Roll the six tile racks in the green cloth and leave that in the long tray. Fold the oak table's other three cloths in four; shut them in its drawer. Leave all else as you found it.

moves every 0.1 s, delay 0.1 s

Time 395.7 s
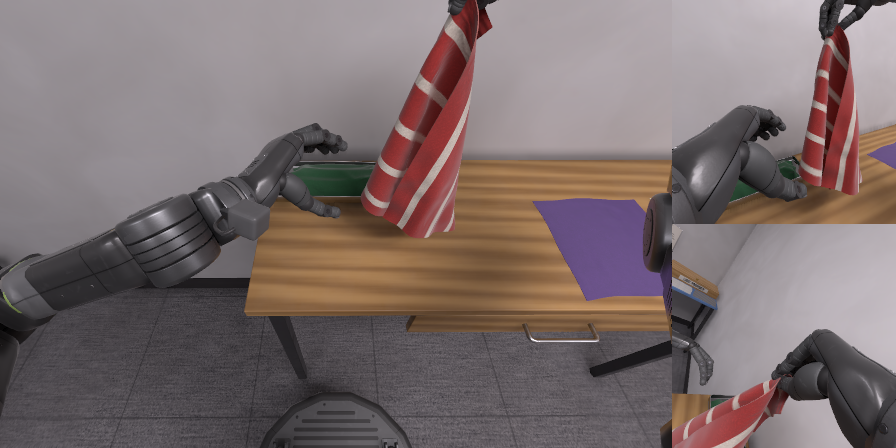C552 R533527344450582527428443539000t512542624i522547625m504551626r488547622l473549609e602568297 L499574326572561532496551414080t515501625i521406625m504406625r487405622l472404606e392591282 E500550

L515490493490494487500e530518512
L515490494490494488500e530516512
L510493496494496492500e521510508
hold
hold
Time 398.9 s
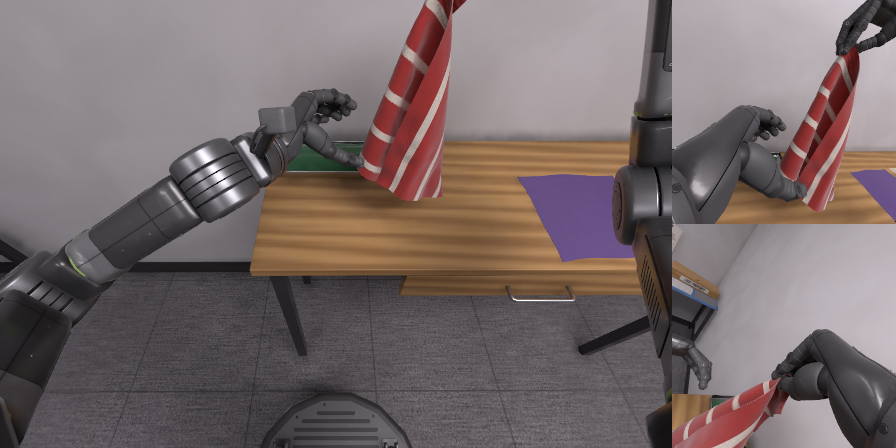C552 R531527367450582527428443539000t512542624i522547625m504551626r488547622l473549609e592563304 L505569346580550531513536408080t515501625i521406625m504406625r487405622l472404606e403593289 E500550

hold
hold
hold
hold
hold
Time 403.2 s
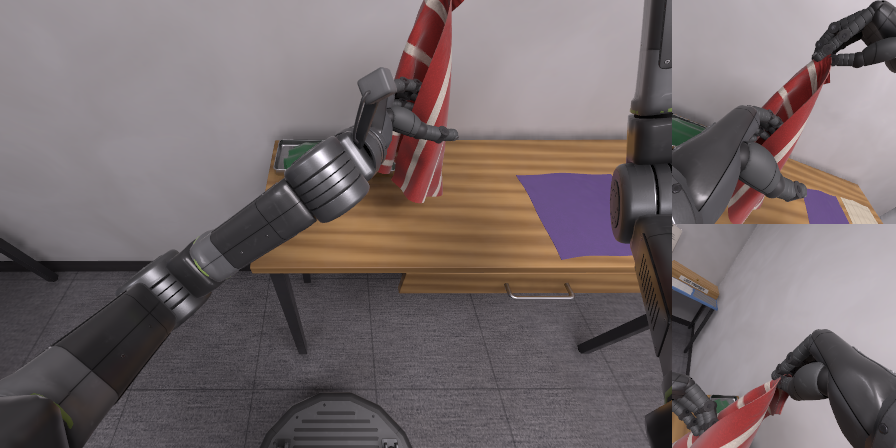C552 R531527368450582527428443539000t512542624i522547625m504551626r488547622l473549609e592562304 L535562347591524533531514406080t515501625i521406625m504406625r487405622l472404606e438602296 E500550

hold
hold
hold
hold
hold
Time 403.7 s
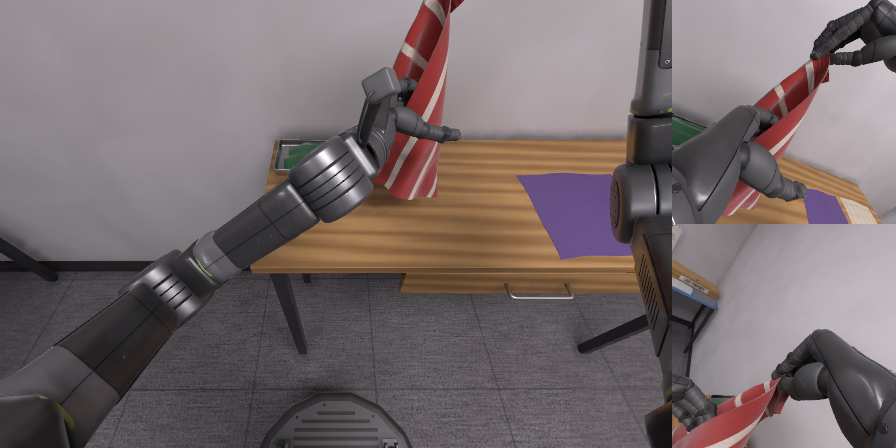C552 R531527368450582527428443539000t512542624i522547625m504551626r488547622l473549609e592562304 L535562347591524533531513406080t515501625i521406625m504406625r487405622l472404606e438602296 E500550

hold
hold
hold
hold
hold
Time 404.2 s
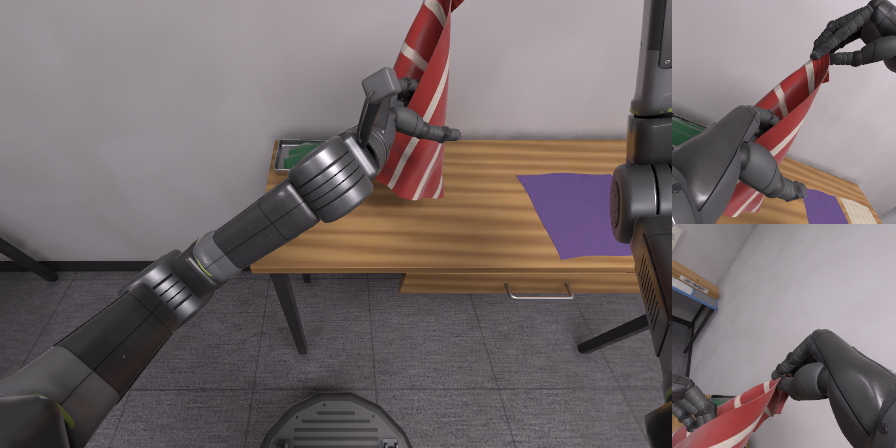C552 R531527368450582527428443539000t512542624i522547625m504551626r488547622l473549609e592562304 L535562347591524533531513406080t515501625i521406625m504406625r487405622l472404606e438602296 E500550

hold
hold
hold
hold
hold
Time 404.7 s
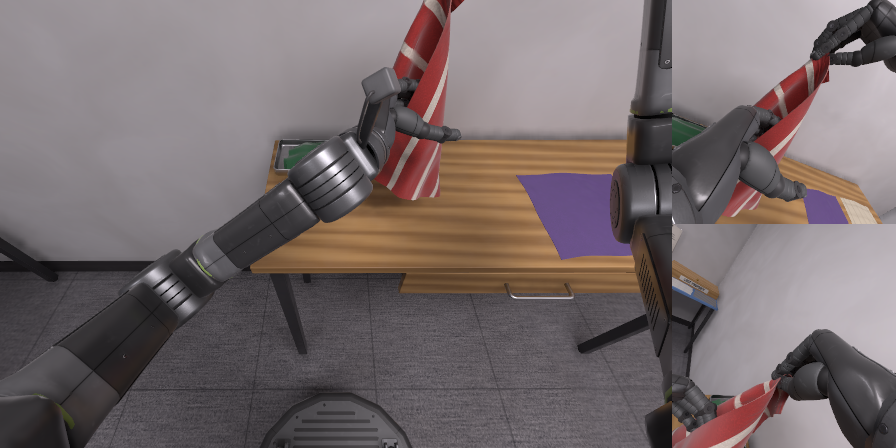C552 R531527368450582527428443539000t512542624i522547625m504551626r488547622l473549609e592562304 L535562347591524533531513406080t515501625i521406625m504406625r487405622l472404606e438602296 E500550

L499499499
hold
hold
hold
hold
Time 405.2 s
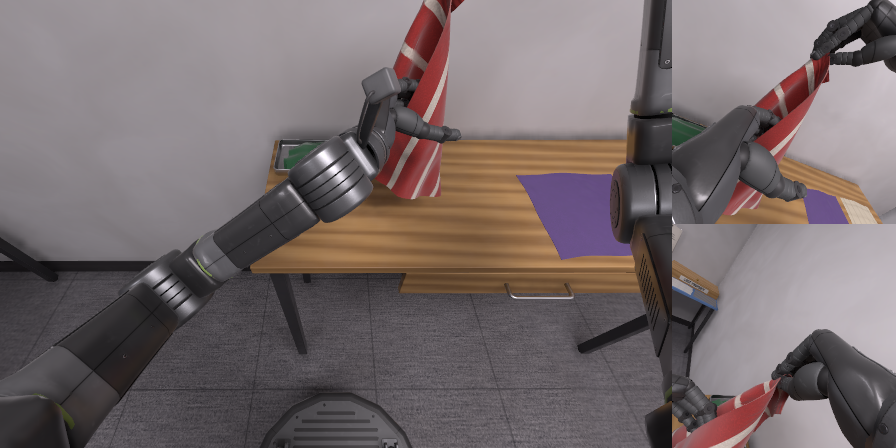C552 R531527368450582527428443539000t512542624i522547625m504551626r488547622l473549609e592562304 L535562347591524533531513406080t515501625i521406625m504406625r487405622l472404606e438602296 E500550

hold
hold
hold
hold
hold
hold
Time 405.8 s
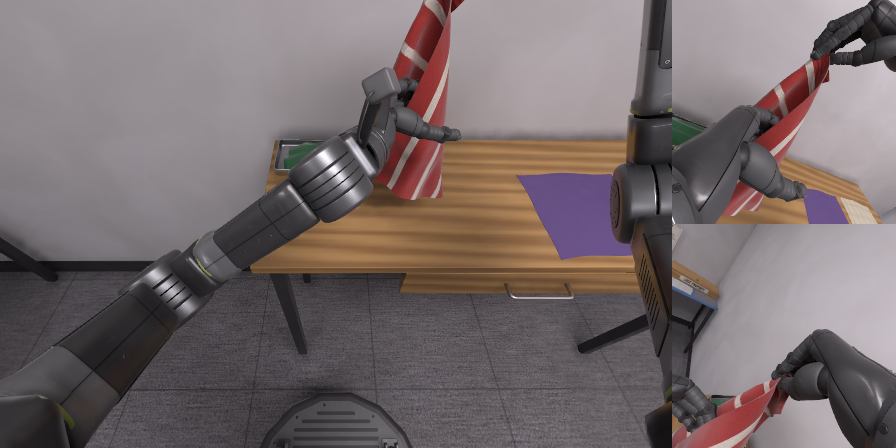C552 R531527368450582527428443539000t512542624i522547625m504551626r488547622l473549609e592562304 L535562347591524533531513406080t515501625i521406625m504406625r487405622l472404606e438602296 E500550

hold
hold
hold
hold
hold
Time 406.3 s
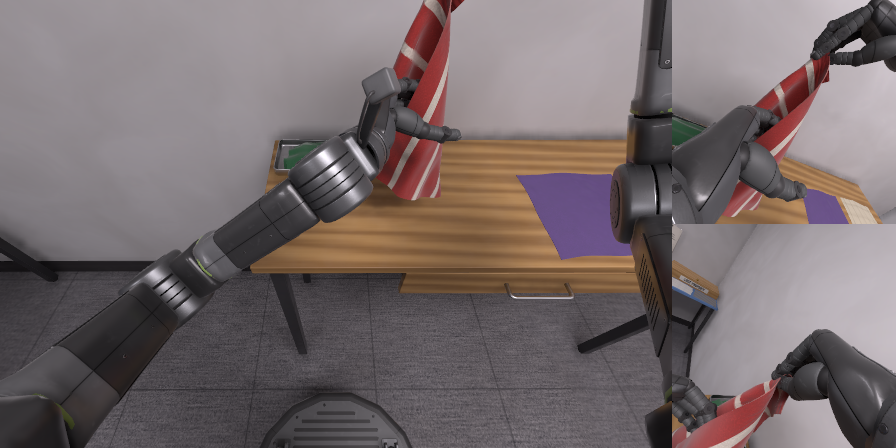C552 R531527368450582527428443539000t512542624i522547625m504551626r488547622l473549609e592562304 L535562347591524533531513406080t515501625i521406625m504406625r487405622l472404606e438602296 E500550

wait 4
L498502500500501500500t500496500i500505500m500505500r500504500l501513503
L496506500500502500500t500491500i500511500m500510500r500510500l501518503
L495512501499503500500t500489500i500513500m500512500r500512500l500518502
L494515501498504501500t500489500i500513500m500512500r500512500l500505500
L494517502498504501500t500490500i500512500m500512500r500512500l500504500
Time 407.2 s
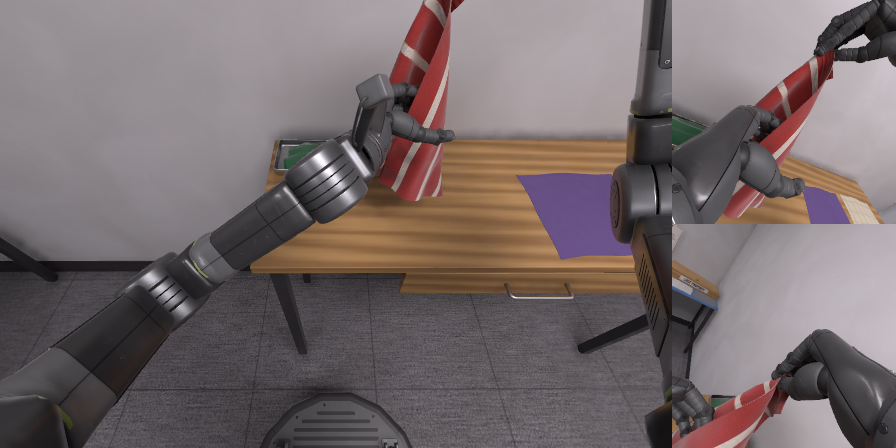C552 R531527368450582527428443539000t512542624i522547625m504551626r488547622l473549609e592562304 L534565348592525530528513405059t515492625i521418625m504417625r487416622l472423609e435604294 E500550

L493517502498504501500t500490500i500505500m500505500r500505500l500502500
L493517501499504501500t500492500i500504500m500505500r500505500e485503495
L493517501499503501500t500496499i500504499r500508500l500505500e485503495
L494518500499502500500t500500499i500502500m500502500r500502500l500500499e488504494
L495518499499502500500t500496499i500502500m500501500r500503500l500502500
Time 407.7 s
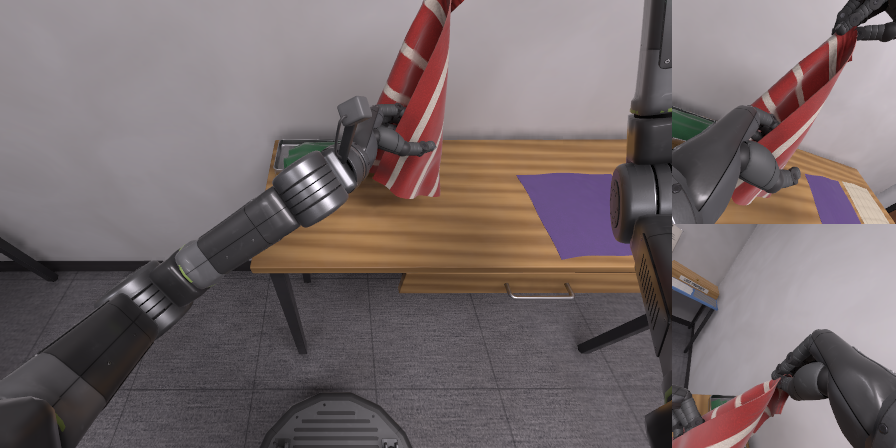C552 R531527367450582527428443539000t512542624i522547625m504551626r488547622l473549609e592562304 L532574349593527524522511403037t515480624i521429625m504427625r487429622l472427609e428605291 E500550

L494517499500501500500t501485497i500506499m500503499r500503500l500503500
L494517499t500499500i500501500m500501500r500501500l500500501
L494517499t499504501i500497500r500497500l500497500
L494518499t499507502i500495501
L494518499m500499500r500498500
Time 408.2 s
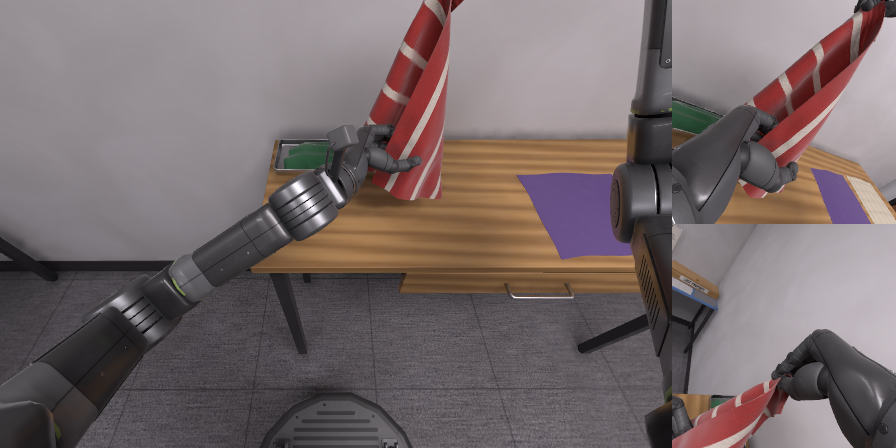C552 R531527367450582527428443539000t512542624i522547625m504551626r488547622l473549609e592562304 L529583349594527523521510403033t515477624i521429625m504429625r487428622l472426609e425609286 E500550

L494518499
L495517499
L495517498e493505492
L495514498e494504494
L496511498e496503495
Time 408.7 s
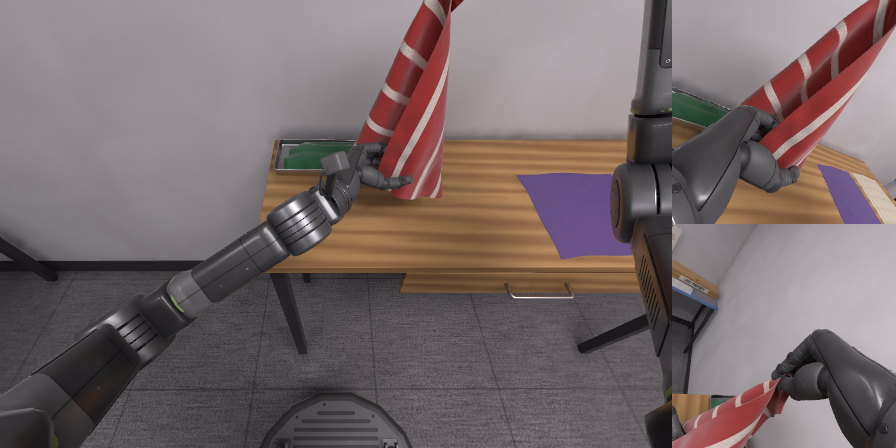C552 R531527367450582527428443539000t512542624i522547625m504551626r488547622l473549609e592562304 L527591349593527523521510403036t515478624i521427625m504428625r487427622l472425609e422613282 E500550

hold
L499501499
hold
hold
hold
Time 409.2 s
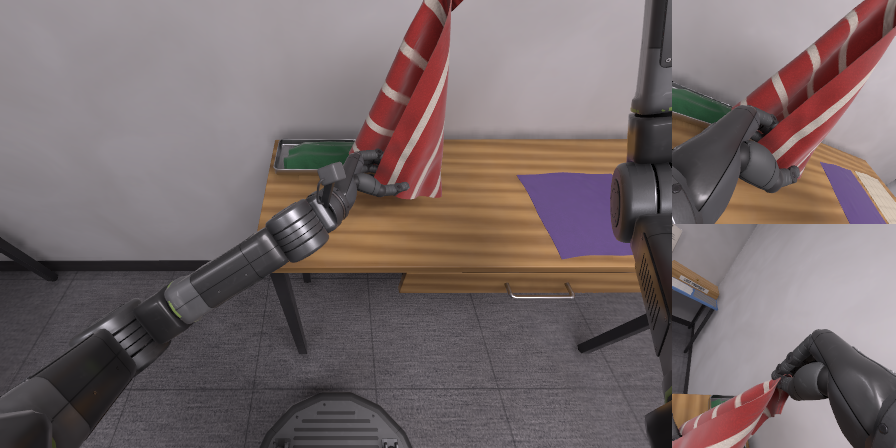C552 R531527367450582527428443539000t512542624i522547625m504551626r488547622l473549609e592562304 L527594348593527523521510403036t515478624i521427625m504428625r487427622l472425609e421613281 E500550

Lt500499500i500501500r500501500l500501500
L498498500t500494500i500505500m500505500r500506500l500505500
L497498501
Lt500495500i500505500m500505500r500506500l500505500
L497499501t500495500i500505500m500505500r500506500l500505500
L496499501t500496500i500505500m500505500r500506500l500505500
L496499502t500496500i500505500m500505500r500506500l501505500
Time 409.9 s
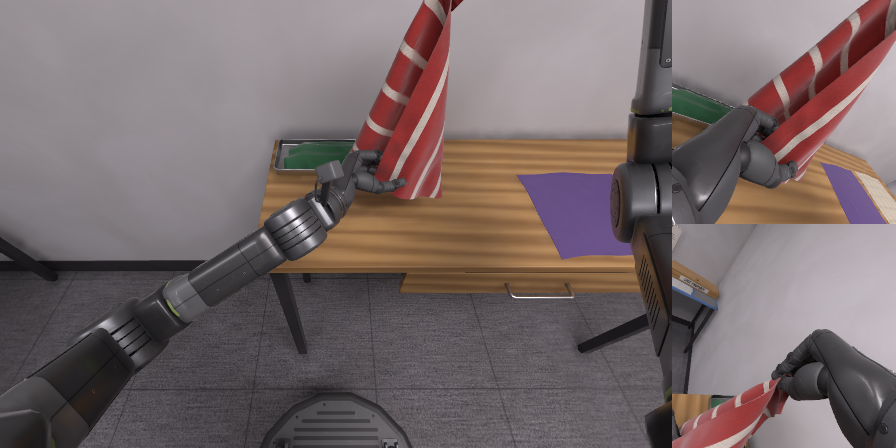C552 R531527367450582527428443539000t512542624i522547625m504551626r488547622l473549609e592562304 L526594349593527523521510403019t515470625i521436625m504436625r487437622l472434609e421613281 E500550

L496499501t500495500i500505500m500505500r500506500l501505500
L497499501t500495500i500505500m500505500r500506500l500505500
L496499501t500495500i500506500m500505500r500506500l500505500
L497498501t500495500i500506500m500505500r500506500l500505500
L496498501t500495500i500506500m500505500r500506500l500505500
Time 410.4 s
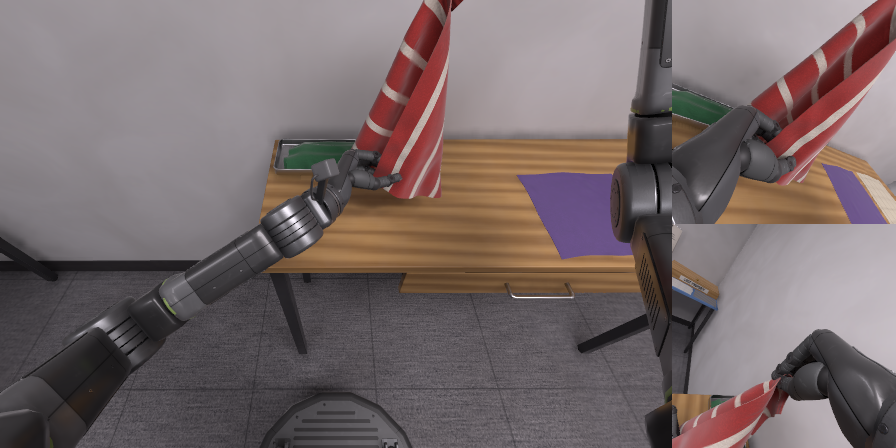C552 R531527367450582527428443539000t512542624i522547625m504551626r488547622l473549609e592562304 L524594350593527523521510403004t515463625i521444626m504444625r487446622l472442609e419612281 E500550

L497499501t500495500i500506500m500505500r500506499l500505500
Lt500495500i500506499m500505500r500505499l500505500
Lt500493500i500507498m500505500l500505500
Lm500505500l500505500
Lt501492497i499506498m500502499
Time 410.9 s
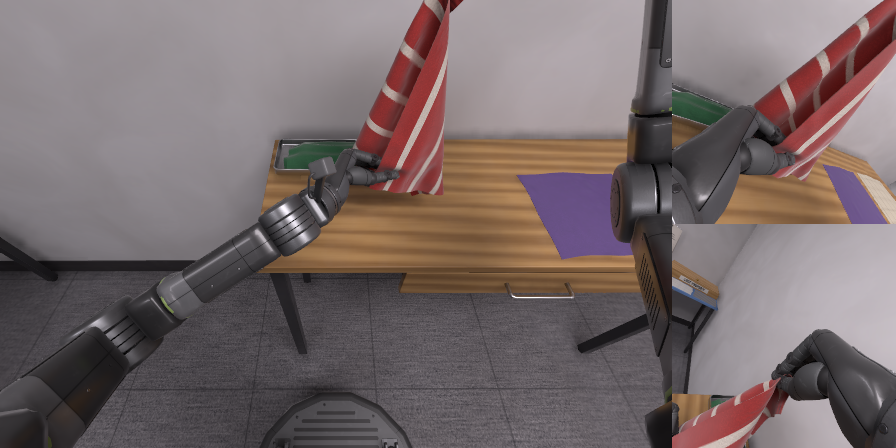C552 R531527367450582527428443539000t512542624i522547625m504551626r488547622l473549609e592562304 L524594351593527523521510403000t514460626i522448626m504450626r487453621l472450609e419612281 E500550

Lt502478492i498513495m500507497
Lt504468486i497518492m501509495
Lt505465485i497520491m501510495
hold
Li496519491
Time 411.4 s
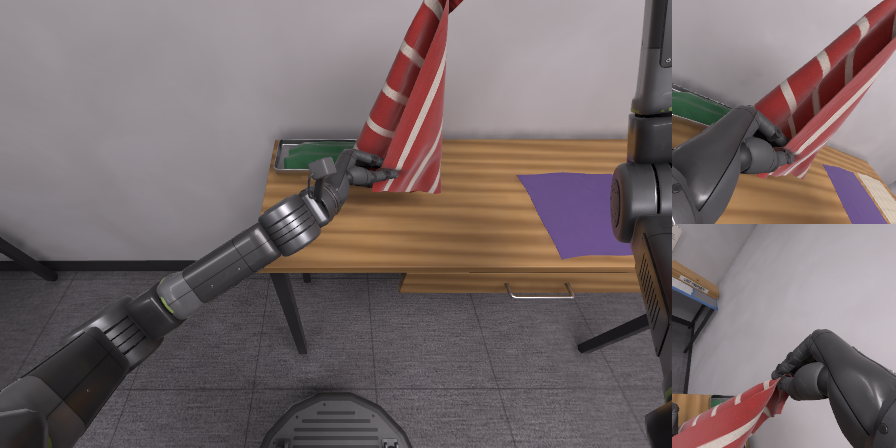C552 R531527367450582527428443539000t512542624i522547625m504551626r488547622l473549609e592562304 L524594351593527523521510403000t514458625i522449626m504450626r487453621l472451609e419612281 E500550

Lt505467485m501511494
hold
Lt505467485
hold
hold
hold
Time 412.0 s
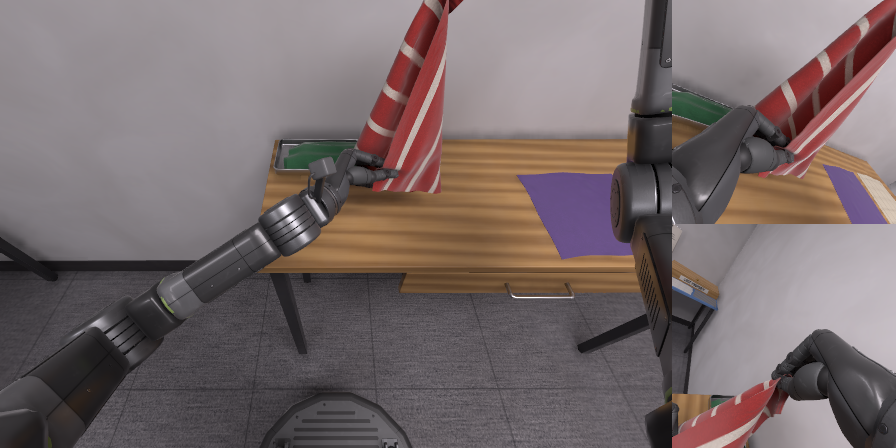C552 R531527367450582527428443539000t512542624i522547625m504551626r488547622l473549609e592562304 L524594351593527523521510403000t514457625i522449626m508450627r487453621l472451609e419612281 E500550

hold
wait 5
R499499499500501500500 L493496500500500502500
R500499499500502500500 L487493502500500504500
R500498498499504499500 L478489503500499507500
R501498497499505499500 L474487503501499509500
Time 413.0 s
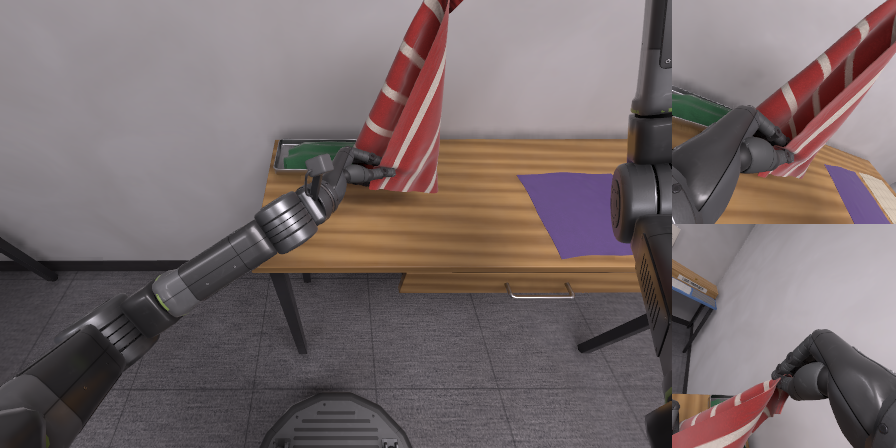C552 R531527368450582528429443540000t512542624i522547625m504551626r488547622l473549609e592562304 L521593352592530523521511403000t514457625i522449626m508450627r487453621l472451609e415609283 E500550

R501498496499506499500 L471485503501499511500e472471511
R501499496499506499500 L472484502501500511500e472469512
R502498496498506499500 L473483502500500512500
R502499496498507499500 L474483501500500512500
R502498495498507499500 L474481501500499512500
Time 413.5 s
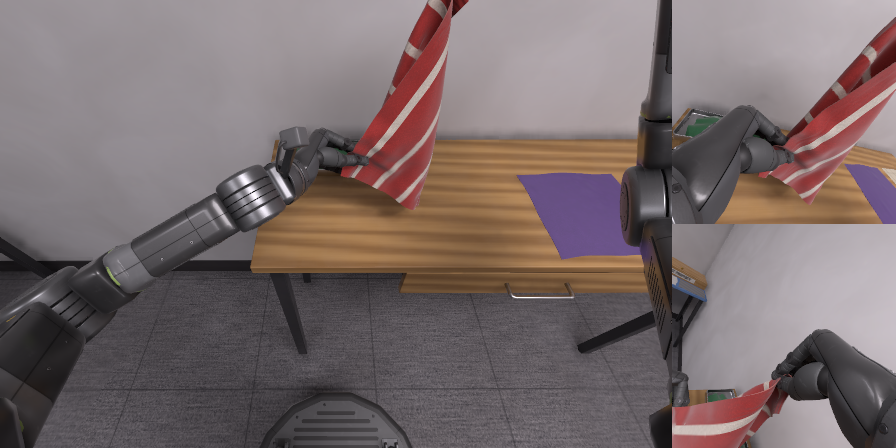C553 R533527367454584531432445549000t512542624i523547625m504551626r488547622l473549609e595562303 L508586353585546524519515403000t514457625i522449626m508450627r487453621l472451609e403595288 E500550

R502499494498508499500 L476482500501499512500
R503498494498508499500 L477481499501499512500
R503498494498509499500 L478481499501499512500
R503498494498509498500 L479480499500499512500
R502499493498509498500 L480479499500500513500e489469506
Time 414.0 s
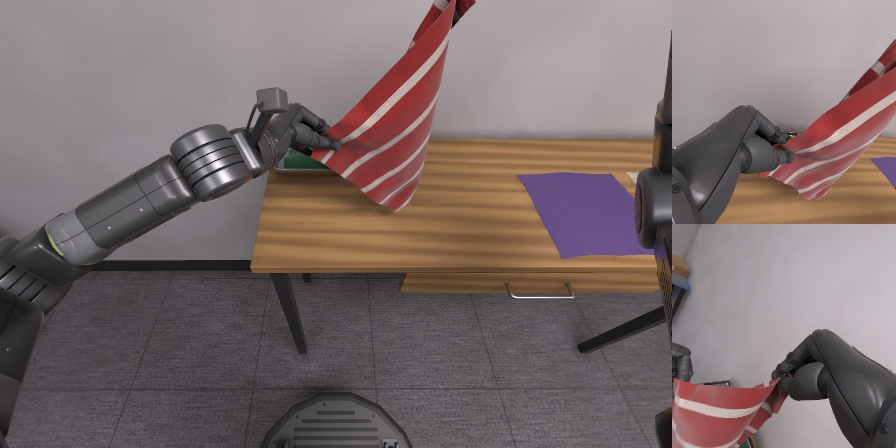C553 R534527365459585533438448558000t512542624i523547625m504551626r488547622l473549609e597562301 L497579353575560526518519404000t514457625i522449626m508450626r487453621l472451609e397585290 E500550

R503499492498509498500 L481477498501500514500e491468506
R503500491497510499500 L481475497501499514500e493468506
R503501489497511498500 L481472494501499515500
R503504488497512498500 L482469492500499515500
R504505486497512498500 L482467490501499516500
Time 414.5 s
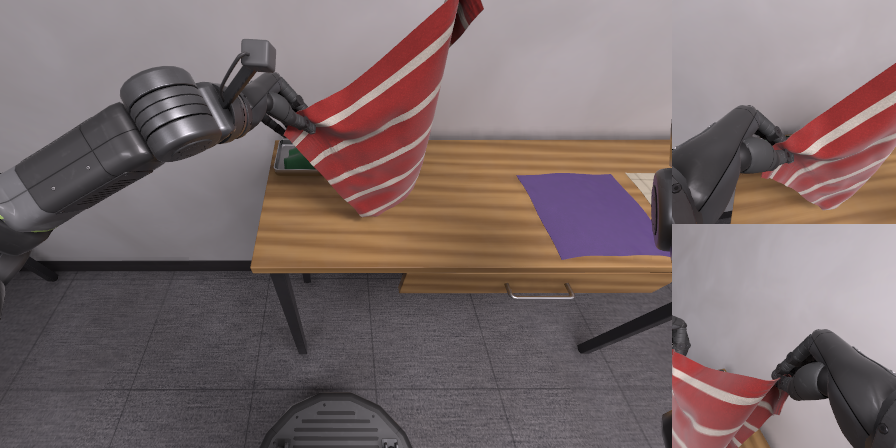C552 R536528362467588536447452570000t512542624i523547625m504551626r488547622l473549609e600560300 L487569353560575527514524404000t514457625i522449626m508450626r487453621l472451609e392570293 E500550

R504506485497513498500 L483467488501499516500
R504507483496513498500 L485470486501499516500
R503508482496513498500 L488472486500499516500
R504509482497513498500 L491478486500499515500
R503509482497513498500 L494483486500499514500m497511495
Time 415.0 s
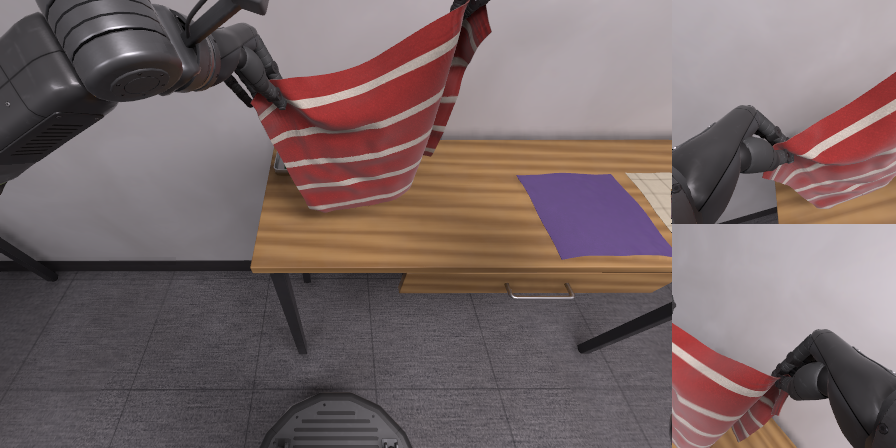C552 R538532354479591536463458583000t513542624i523548625m504551626r488547622l473549609e604559298 L478554347535589529509528404000t514457625i522449626m508450626r487453621l472451609e393553296 E500550

R503510481497512498500 L497491486501499513500
R503510480497512498500 L500495486501500512500
R503513479497512498500 L501498485501500511500
R503514479497511498500e507493495 L501499485500500510500e507484504
R502516478497511498500e511489492 L502499484500499509500e507482504
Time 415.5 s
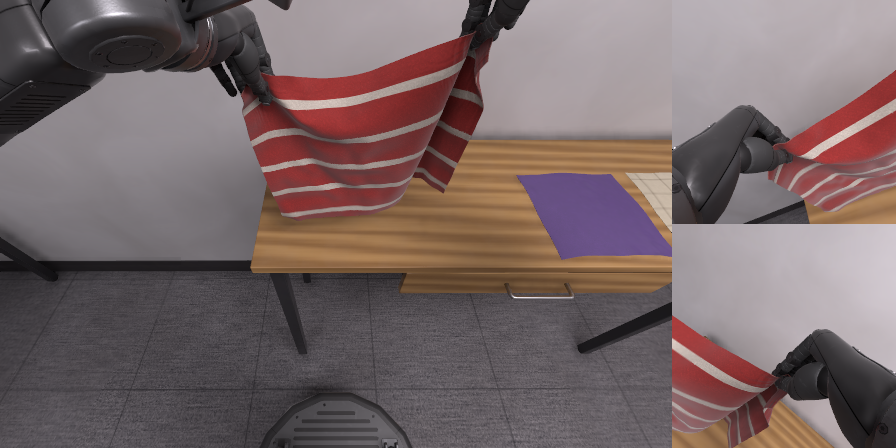C552 R540538345489593536480463591000t513543624i523548625m504551626r488547622l473549609e606557296 L476551341517594530503530405000t512457625i522450626m502450626r487453621l472451609e397545299 E500550

R502518476496511498500e513484490 L502499484500499509500e506480503
R502519475497511498500e512484490 L502499483501499508500e505478500
R502520475497511498500e513482489 L501500483500500508500e503476496
R501517479497509499500e511482490 L500500485500500506500e502479496
R501513483497506499500e508485492 L500501488500500505500e502483497
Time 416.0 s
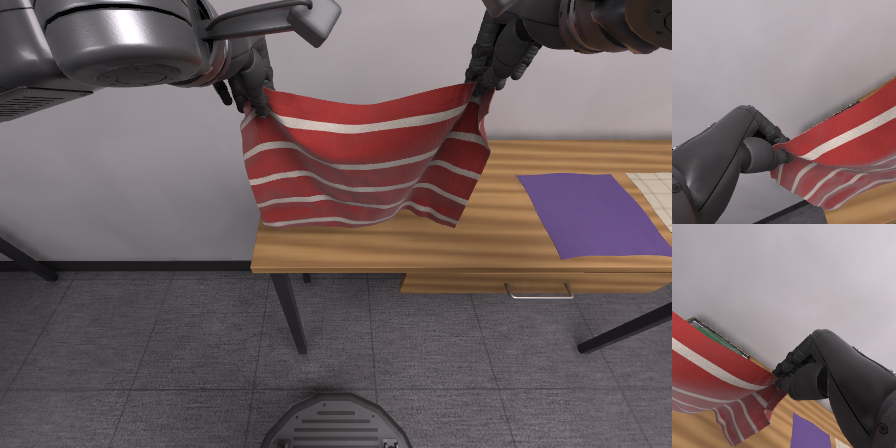C552 R542547334498595533496467594000t513543624i523548625m504551626r488547622l473549609e612549291 L477552334503595531500531405000t512456625i522449626m502450626r487453621l472451609e399535299 E500550

R501507490498503499500e504493496
Re501498499
R500500499500501500500
R499499500
hold
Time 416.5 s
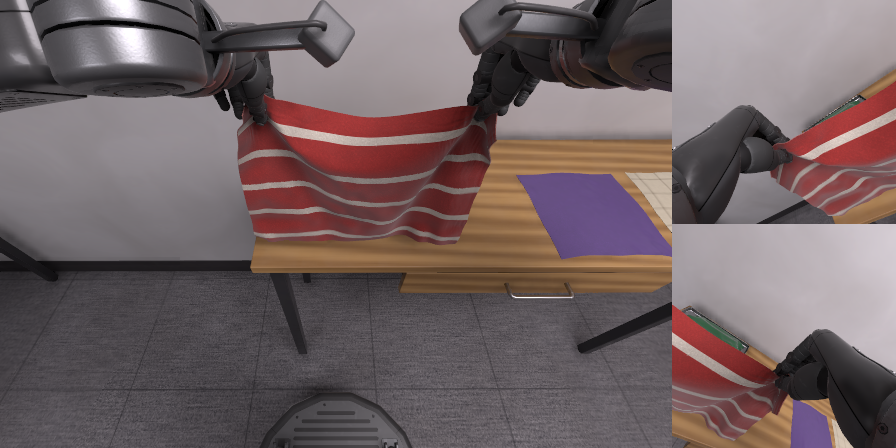C552 R543550331500595531500469595000t513543624i523548625m504551626r488547622l473549609e613548290 L477552332500595531499531405000t512456625i522449626m502450626r487453621l472451609e400533298 E500550

R499498499
hold
hold
hold
R499498499
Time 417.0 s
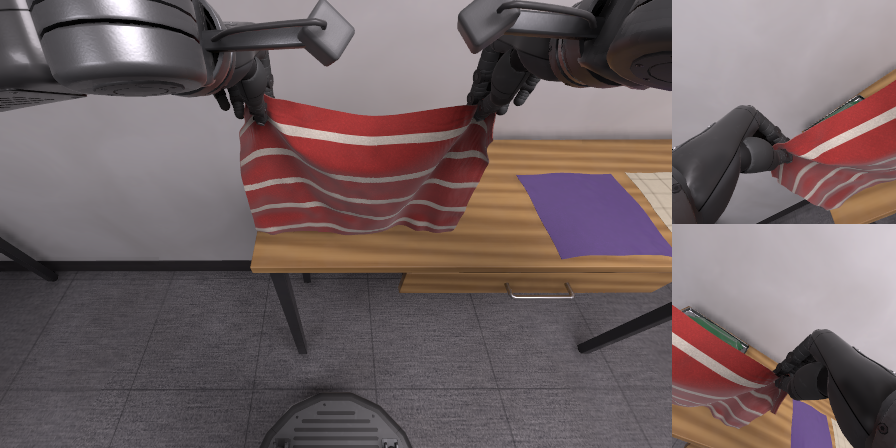C552 R542550331500595531501469595000t513543624i523548625m504551626r488547622l473549609e612548291 L477552332500595531499531405000t512456625i522449626m502450626r487453621l472451609e400533298 E500550

hold
hold
hold
hold
hold
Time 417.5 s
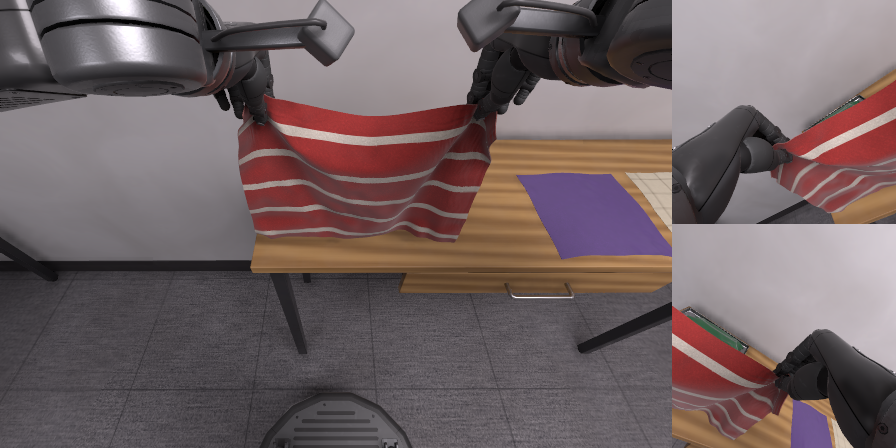C552 R542550331500595531501469595000t513543624i523548625m504551626r488547622l473549609e612547291 L477552332500595531499531405000t512456625i522449626m502450626r487453621l472451609e400533298 E500550

hold
hold
hold
hold
hold
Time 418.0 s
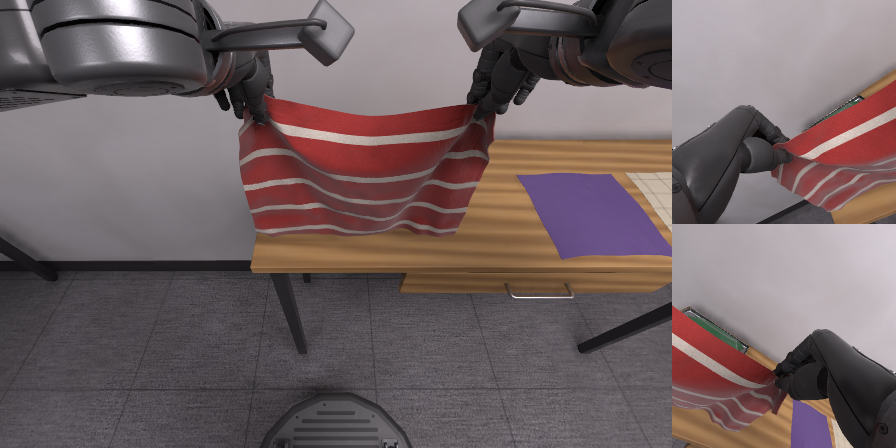C552 R542550331500595531500469595000t513543624i523548625m504551626r488547622l473549609e612547291 L477552332500595531499531405000t512456625i522449626m502450626r487453621l472451609e400533298 E500550

hold
hold
hold
hold
hold
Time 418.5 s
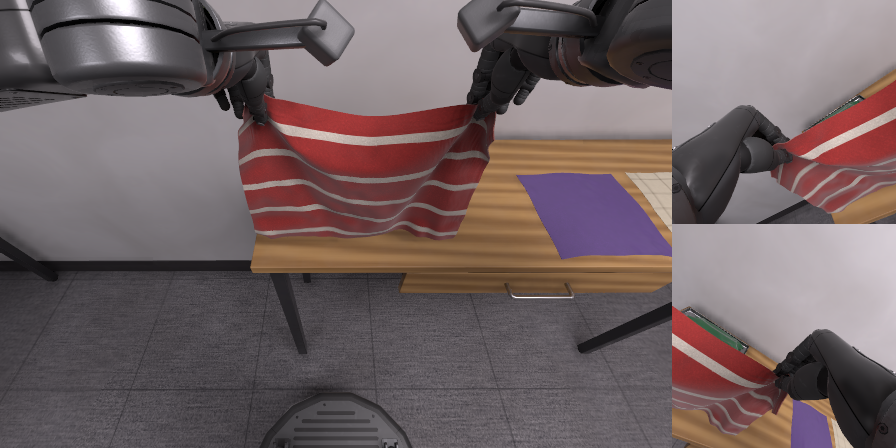C552 R542550331500595531500469595000t513543624i523548625m504551626r488547622l473549609e612547291 L477552332500595531499531405000t512456625i522449626m502450626r487453621l472451609e400533298 E500550

hold
hold
hold
hold
hold
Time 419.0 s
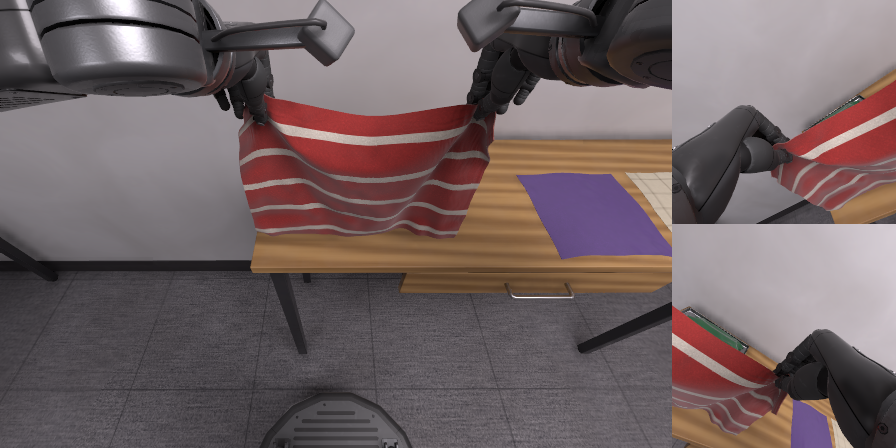C552 R542550331500595531500469595000t513543624i523548625m504551626r488547622l473549609e612547291 L477552332500595531499531405000t512456625i522449626m502450626r487453621l472451609e400533298 E500550

hold
hold
hold
hold
hold
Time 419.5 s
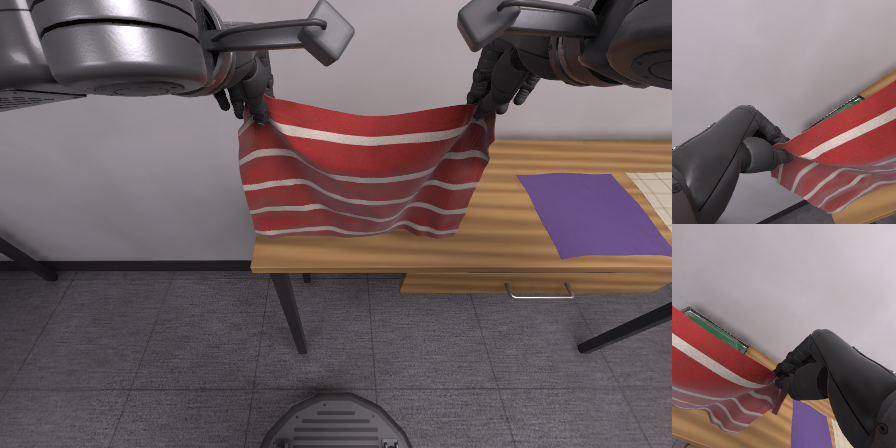C552 R542550331500595531500469595000t513543624i523548625m504551626r488547622l473549609e612547291 L477552332500595531499531405000t512456625i522449626m502450626r487453621l472451609e400533298 E500550

hold
hold
hold
hold
R500500495499500500500e503496497 L499500495499500500500
R501502491497500500500e505493494 L499501490497500500500e498492496
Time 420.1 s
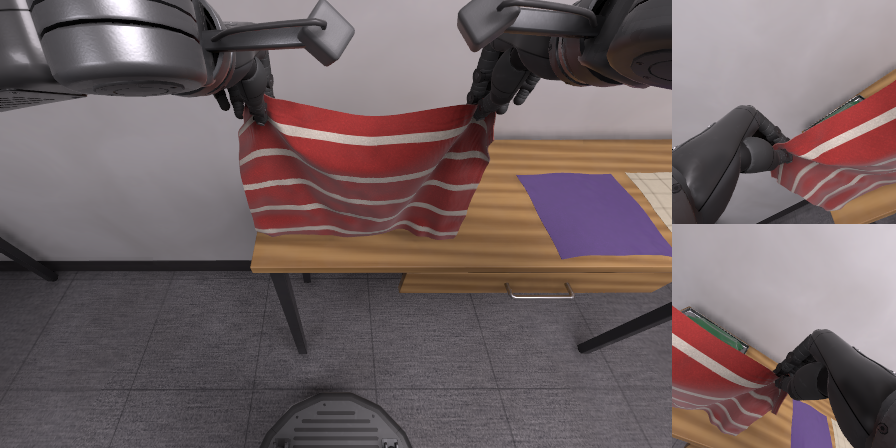C552 R542550331500595531500469595000t513543624i523548625m504551626r488547622l473549609e612547291 L477552332500595531499531405000t512456625i522449626m502450626r487453621l472451609e400533298 E500550

R501504485495500500500e507489492 L498504485495499500500e497485493
R501505482494500500500e508487490 L498506481494499500500e496482491
R501506481494500500500e509486489 L498507481493500500500e496484491
R502507483494500500500e509488488 L498508483494500500500e496485491
R501509487494500500500e507492490 L498509487494500500500e496490493
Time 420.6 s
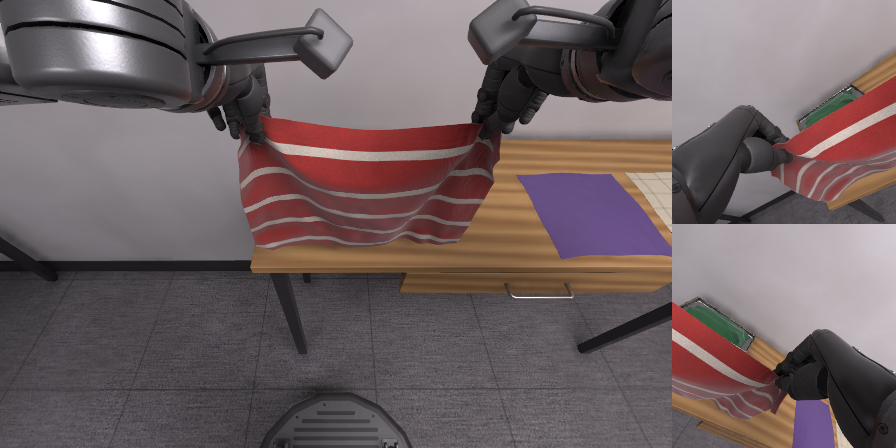C552 R543553323500598522500478598000t513543624i523548625m504551626r488547622l473549609e616541286 L476555324500598521500521402000t512456625i522449626m502450626r487453621l472451609e398526295 E500550

R501510491495500500500e506496493 L498511491495500500500e497494495
R500511495496500500500e504500496 L499511495495500500500
R500511498496500500500 L499512498496500500500
R500514499496500500500 L499514499496500500500
R500515499496500500500 L499515499497500500500
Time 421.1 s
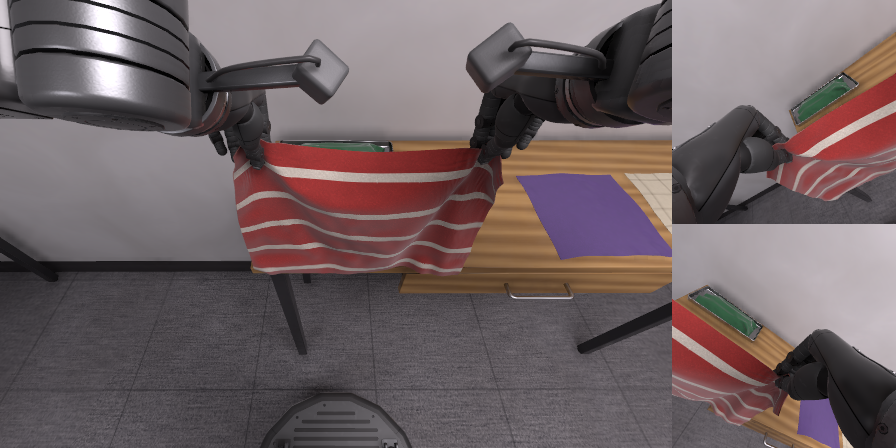C552 R544559321500599514500486599000t513543624i523548625m504551626r488547622l473549609e618542284 L476562321500599514500514401000t512456625i522449626m502450626r487453621l472451609e397526294 E500550

R500515499497500500500 L499516499497500500500
R500515499498500500500 L499516499498500500500
R500517498498500500500 L499517499498500500500
R500518498498500500500 L499519498498500500500
R500519499498500500500 L499520499498500500500
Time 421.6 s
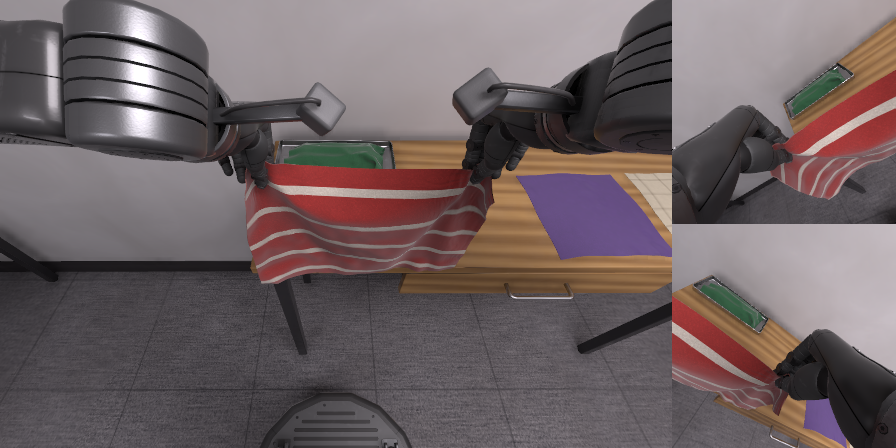C552 R544567320500599511500489599000t513543624i523548625m504551626r488547622l473549609e619545284 L475570321500599510500510401000t512456625i522449626m502450626r487453621l472451609e396530295 E500550

R500519499 L499520499
R499517499 L499517499
R499513499 L500513499
L500507499
R500502499
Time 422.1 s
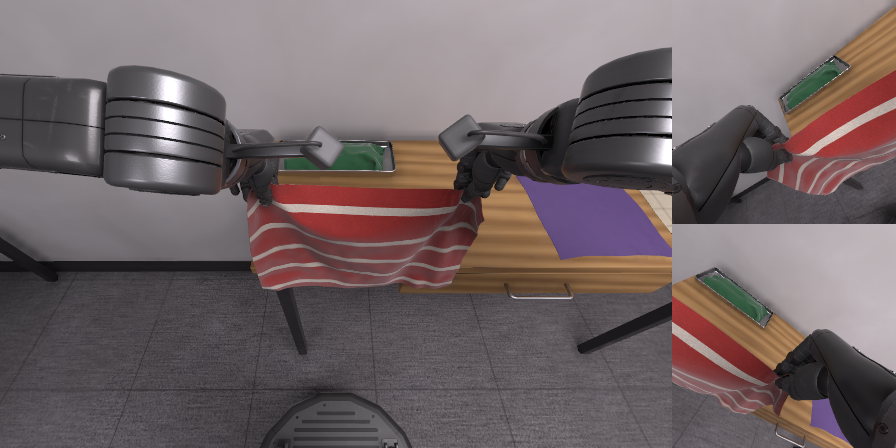C552 R544575320500600509500491600000t513543624i523548625m504551626r488547622l473549609e620550282 L475578320500600509500509400000t512456625i522449626m502450626r487453621l472451609e396535297 E500550

hold
hold
hold
hold
hold
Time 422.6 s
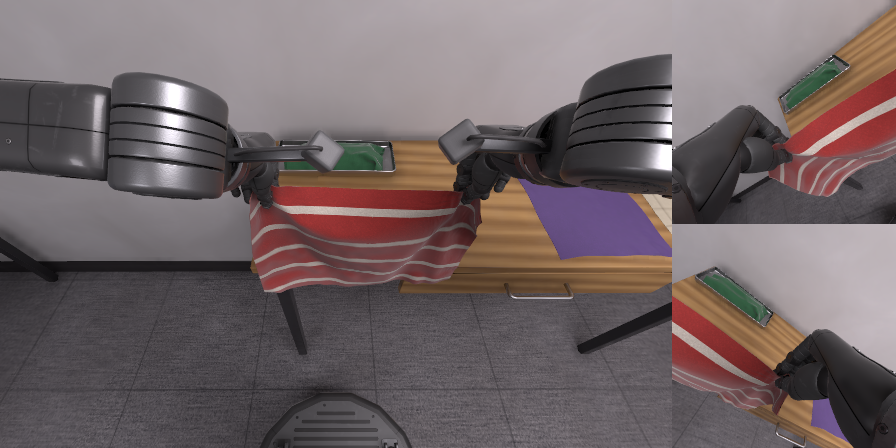C552 R544575320500600509500491600000t513543624i523548625m504551626r488547622l473549609e620550282 L475578320500600509500509400000t512456625i522449626m502450626r487453621l472451609e396535297 E500550

R499499500
hold
hold
hold
hold
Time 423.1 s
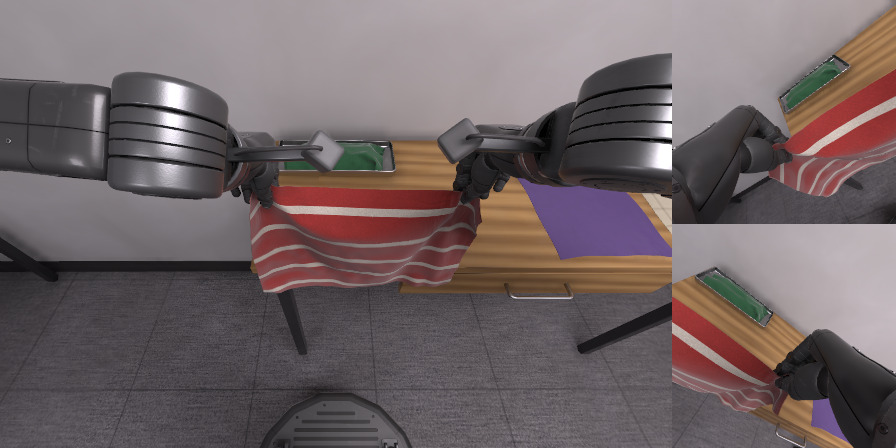C552 R544575320500600509500491600000t513543624i523548625m504551626r488547622l473549609e620550282 L475578320500600509500509400000t512456625i522449626m502450626r487453621l472451609e396535297 E500550

hold
hold
hold
hold
hold
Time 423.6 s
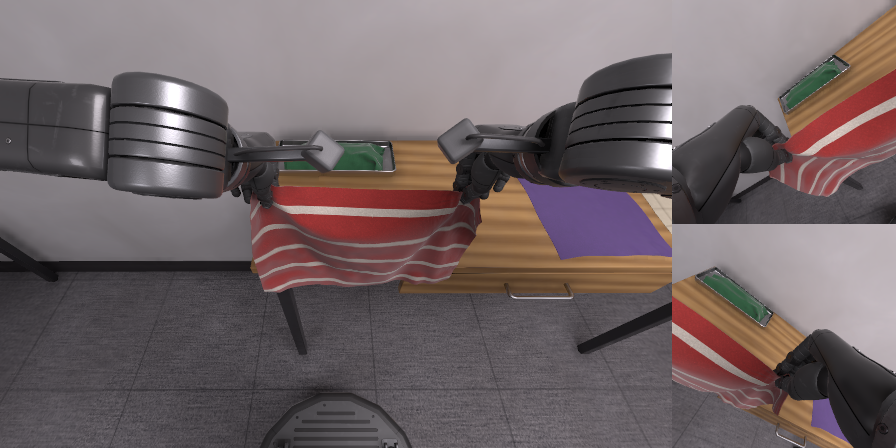C552 R544576320500600509500491600000t513543624i523548625m504551626r488547622l473549609e620550282 L475578320500600509500509400000t512456625i522449626m502450626r487453621l472451609e396535297 E500550

hold
hold
hold
hold
hold
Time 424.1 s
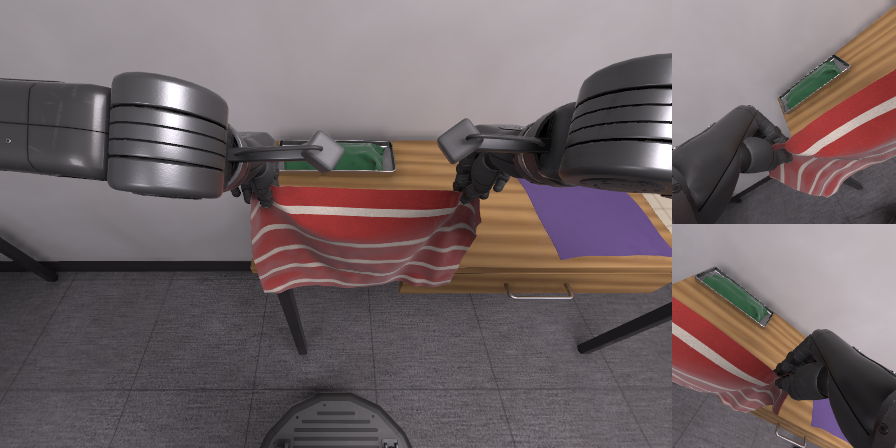C552 R544575320500600509500491600000t513543624i523548625m504551626r488547622l473549609e620550282 L475578320500600509500509400000t512456625i522449626m502450626r487453621l472451609e396535297 E500550

hold
hold
hold
hold
R500504501 L499504501
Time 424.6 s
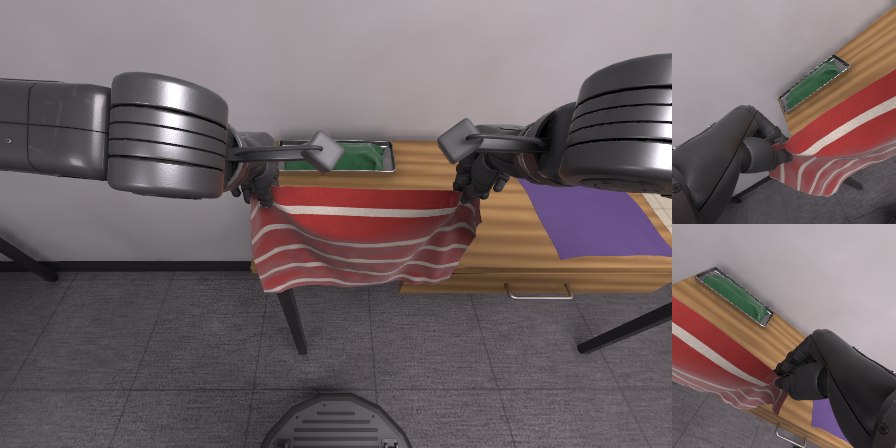C552 R544575320500600509500491600000t513543624i523548625m504551626r488547622l473549609e620550282 L475578320500600509500509400000t512456625i522449626m502450626r487453621l472451609e396535297 E500550

R500509503 L499509504
R501515507499500500500 L498515508
R501518510 L499518511e496509501
R500518513e499508500 L499518513
R500515515499500500500e499507501 L499515515499500500500
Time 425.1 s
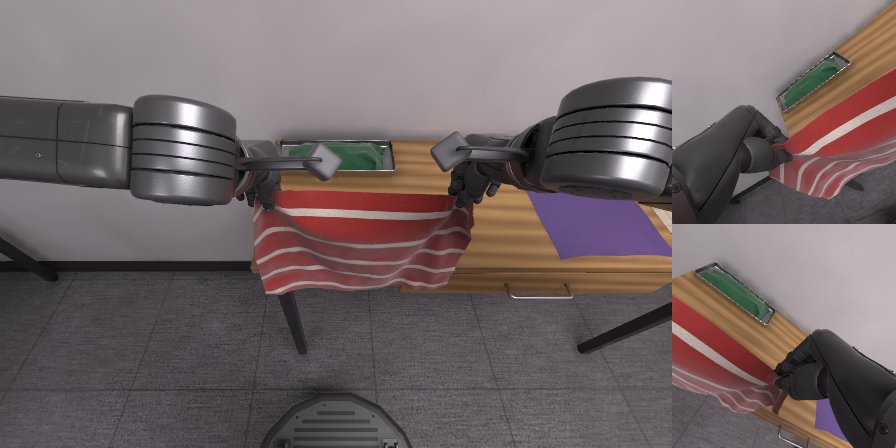C552 R544581323500600508500492600000t513543624i523548625m504551626r488547622l473549609e620553282 L475584324500600509500509400000t512456625i522449626m502450626r487453621l472451609e395538297 E500550

R500512519499500500500e498504502 L500511517
R500511520498500500500 L499511519498500500500
R499509522498500500500 L500509520498501500500
R499509523497500500500 L500508521497501500500
R500509525497500500500 L500507522497500500500
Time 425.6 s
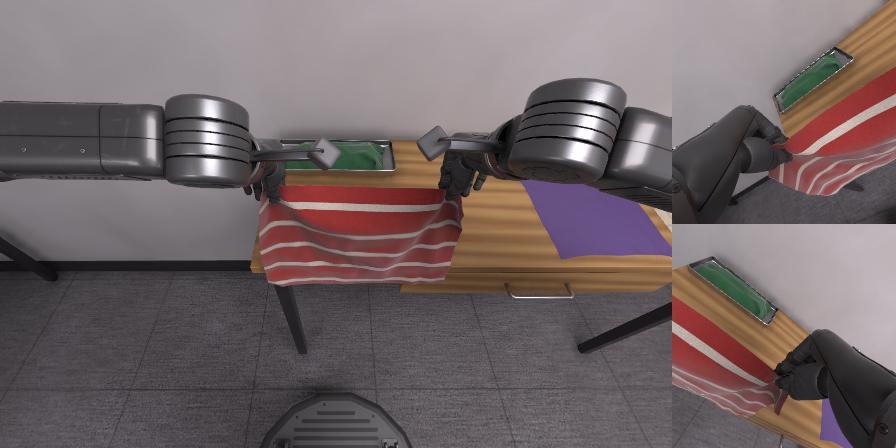C552 R544587333500600505500495600000t513543624i523548625m504551626r488547622l473549609e619555283 L475590333500600506499505400000t512456625i522449626m502450626r487453621l472451609e395542297 E500550

R500508525497500500500 L500507522497500500500
R500508524497500500500 L499508521497500500500
R500510523 L500509520497500499500
R499511522498500500500 L500511520497500499500
R500512521498501500500 L500512519498500500500
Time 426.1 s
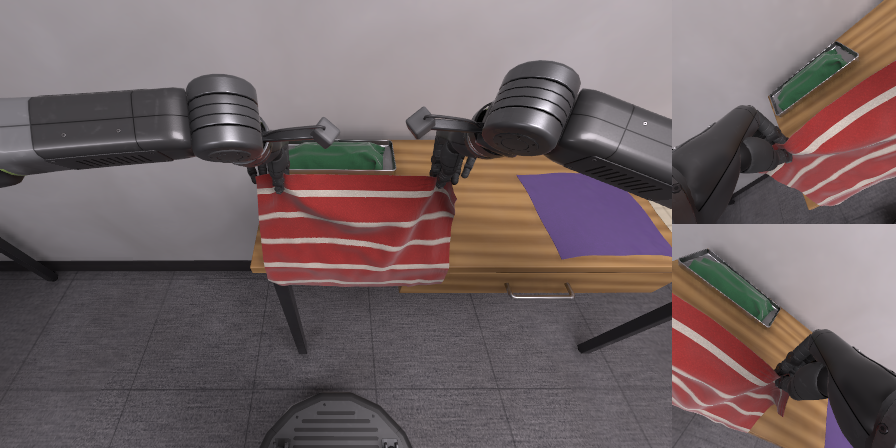C552 R544593346500600499500501600000t513543624i523548625m504551626r488547622l473549609e615558288 L475595344500600499499499400000t512456625i522449626m502450626r487453621l472451609e398545299 E500550

R500513520497500500500 L499513518498500500500e506504504
R500514519497500500500 L499513518498500500500
R499515518498500500500 L500513518498500500500
R499515518498500500500 L500514518498500500500
R500515518498500500500 L500514518498500500500
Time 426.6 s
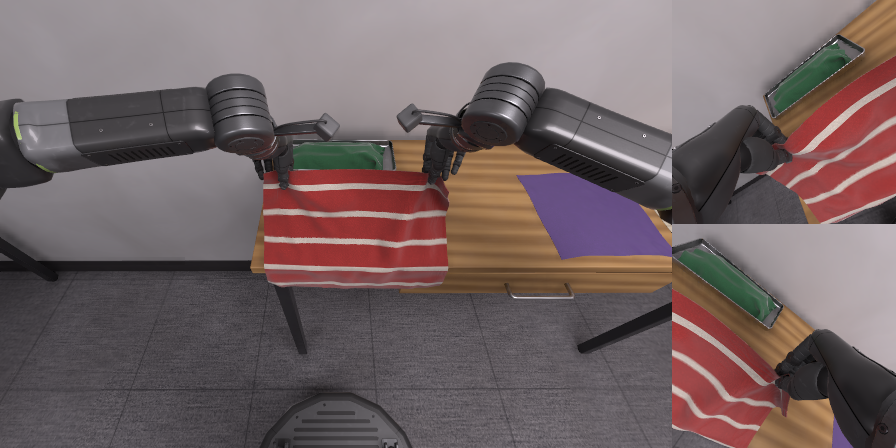C552 R544600354500600495500505600000t513543624i523548625m504551626r488547622l473549609e612561290 L475601352500600495499495400000t512456625i522449626m502450627r487453621l472451609e400548301 E500550

R500515519498500500500 L499515518498500500500
R500515519498500500500e491502508 L500514518498500500500
R500515519498500500500 L500514519498500500500
R500514519498500500500 L500513519498500500500
R500514519498500500500 L500513519498500500500
